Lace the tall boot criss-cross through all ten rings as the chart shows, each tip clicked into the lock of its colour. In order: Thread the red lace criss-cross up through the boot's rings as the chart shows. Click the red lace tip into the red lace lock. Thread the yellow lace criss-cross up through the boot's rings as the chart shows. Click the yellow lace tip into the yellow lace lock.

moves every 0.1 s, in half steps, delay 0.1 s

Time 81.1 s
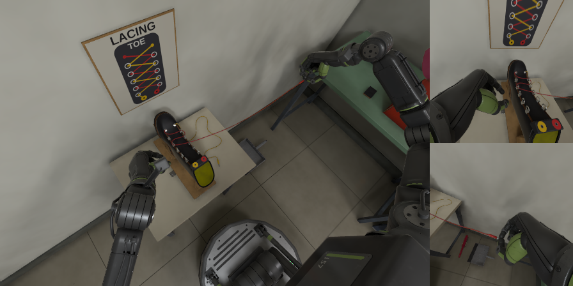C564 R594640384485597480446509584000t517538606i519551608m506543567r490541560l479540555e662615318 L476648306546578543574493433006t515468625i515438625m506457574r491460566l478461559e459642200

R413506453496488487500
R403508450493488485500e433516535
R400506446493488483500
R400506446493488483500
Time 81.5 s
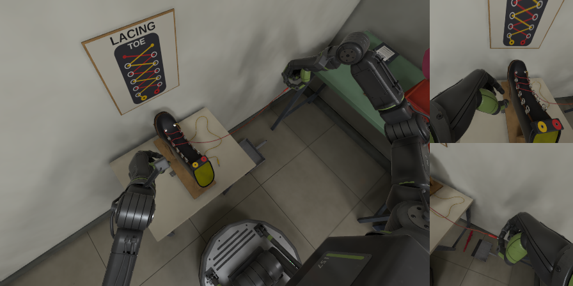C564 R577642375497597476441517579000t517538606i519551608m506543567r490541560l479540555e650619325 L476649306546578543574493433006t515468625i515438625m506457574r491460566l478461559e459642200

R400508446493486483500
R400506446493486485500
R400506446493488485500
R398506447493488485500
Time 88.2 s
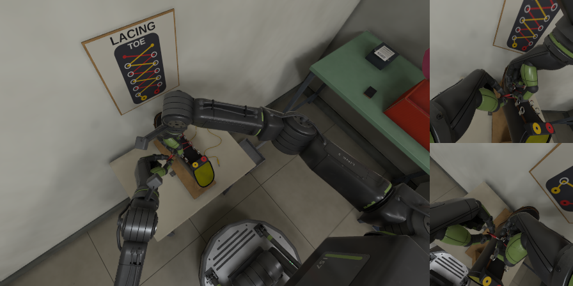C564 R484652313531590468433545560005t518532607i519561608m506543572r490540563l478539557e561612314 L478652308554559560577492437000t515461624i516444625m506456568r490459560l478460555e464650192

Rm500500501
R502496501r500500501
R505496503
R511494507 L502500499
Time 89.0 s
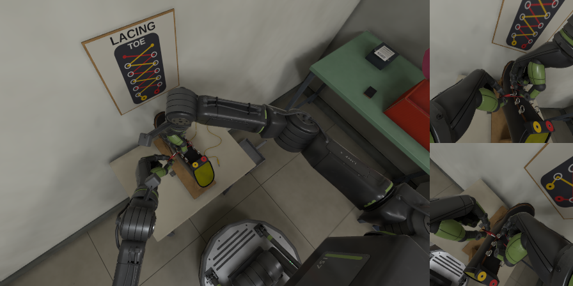C564 R487651316532589469436545563005t518532607i518562608m506543574r490540566l479539559e563612316 L479653308558558558575490435000t515461624i516444625m506456568r490459560l478460554e464650192

R527500500512516486500 L517508495502504499500
R520502496511512486500e497486497 L515506495
R513502496506508492500e498480501 L511504495502500501500
R510500497503506495500 L507500496502500501500
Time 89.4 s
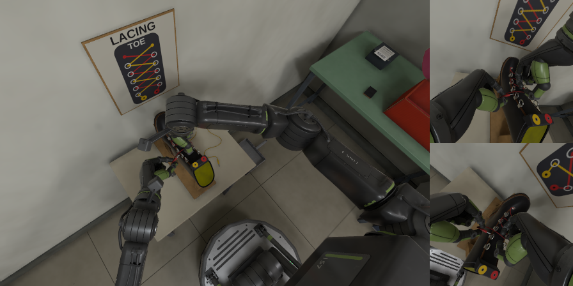C564 R492652316538589473447545572005t518532607i518562608m506543574r491540566l479539559e563610316 L482655307559557557574490433000t515461624i516444625m506456568r490459560l478460554e464651191

hold
hold
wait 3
R501500498502500501500 L505496503499500502500
R501502496 L507494504
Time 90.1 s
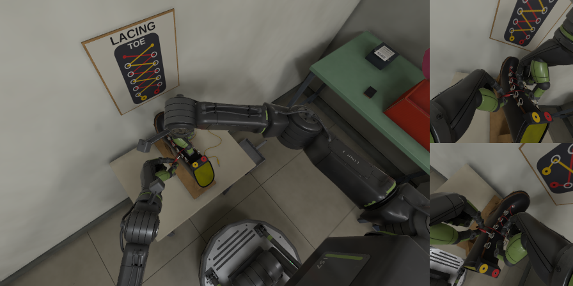C564 R493652316538588473449545573005t518532607i518562608m506543574r491540566l479539559e563609316 L482655306559557557574490433000t515461624i516444625m506456568r490459560l478460554e465652190

R500506494503498503500 L513492509
R498508492 L516490512499500502500
R500508494501498504500 L517490514
R501504496 L517490514
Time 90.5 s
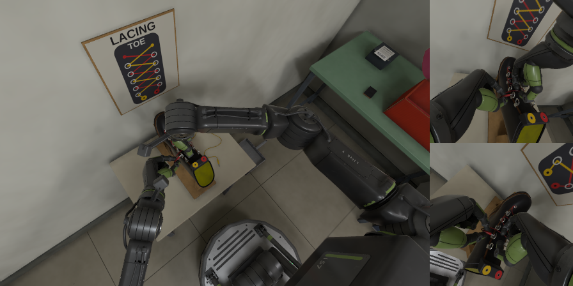C564 R492653315537589475448543574005t518532607i518562608m506543574r491540566l479539559e563610317 L484654308558558557574491433000t515461624i516444625m506456568r490459560l478460554e465652193

R501500498 L511492509
L507494504
hold
hold
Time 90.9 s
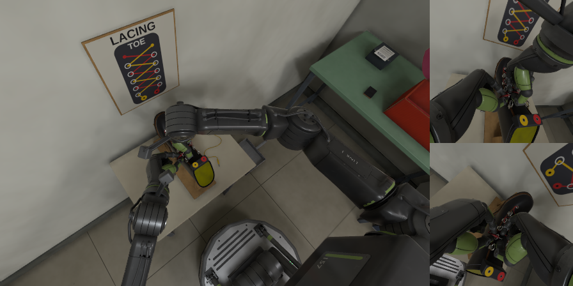C564 R492654314536590475447542574005t518532607i518562608m506543574r491540566l479539559e564610317 L486653310558559557574491433000t515461624i516444625m506456568r490459560l478460554e466652196

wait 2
Rt500505500i500495500
hold
Ri500495500
Ri501494500
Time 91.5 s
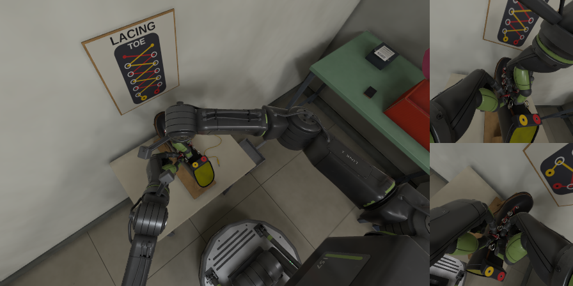C564 R492654314536590475447542574000t518536607i518558608m506543574r491540566l479539559e564610317 L486653310558559557574491433000t515461624i516444625m506456568r490459560l478460554e466652196

hold
Rt500497499
Rt500501498i500497498m500500499r500501499l500500499
Rt500502500i500498499m500500501r499500500l500499500
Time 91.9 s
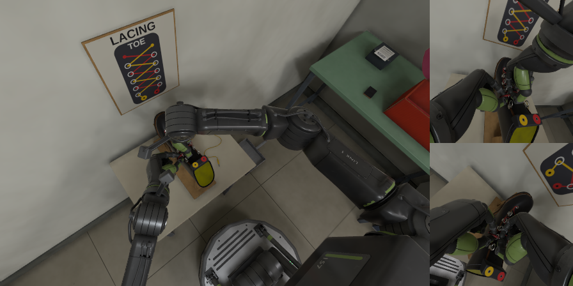C564 R492654314536590475447542574000t518536606i519553608m506543574r491540566l479539559e564610317 L486653310558559557574491433000t515461624i516444625m506456568r490459560l478460554e466653196

hold
Rt500504501i500500501r500500501l500500501
Rt500504500m500501500
Rt500501499i500498499
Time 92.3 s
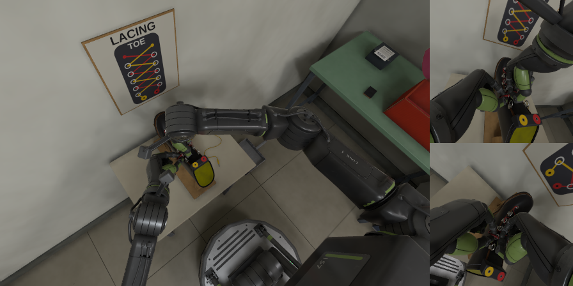C564 R492654314536590475447542574000t518539607i519552609m506543575r490540566l479539560e564610317 L486653310558559557574491433000t515461624i516444625m506456568r490459560l478460554e466652196

Rt500501498i501496497m500500497r500500497l500500498
Rt500502498i501495497m500500497
Rm500500497l501500497
Rt501504498i501495497m500500497r500500497l501501497 Lt501497499i501503499
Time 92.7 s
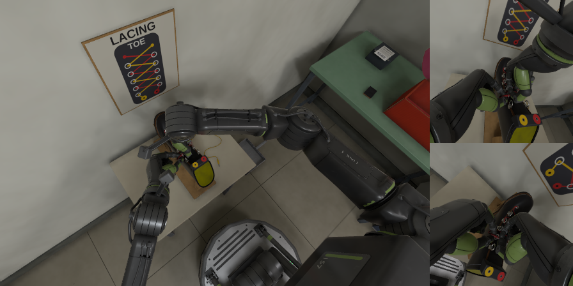C564 R492654314536590475447542574000t517539606i519552608m506543572r490540564l479539558e564610317 L486653310558559557574491433000t515461624i516444625m506456568r490459560l478460554e466652196

Rm500500497r500500497 Lt500499500i500501500
Rt501505498i501494497m500500497l500500498 Lt500502500i500498500
Rm500500497r500500497l500500498 Lt500504500i499496500
Rm500500497l500500498 Lt500505500i499495500
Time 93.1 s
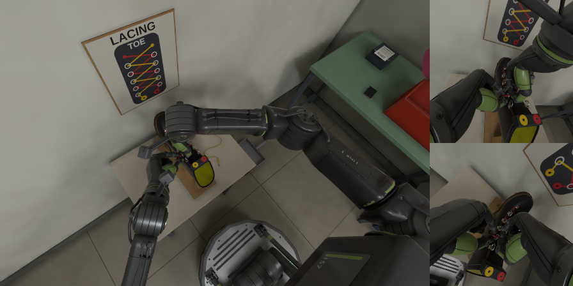C564 R492654314536590475447542574000t518539606i520551608m506544568r490540561l479540555e564610317 L486653310558559557574491433000t515462624i516443626m506456568r490459560l478460554e466652196

Rm500500497r500501497l500501498 Li499497500
Rt500504498i500496497m500501498l500501498 Lt500504500
Rt500503499i500497498m500501500r499502500l500501499
Rm500500501l500500501 Lt500504501
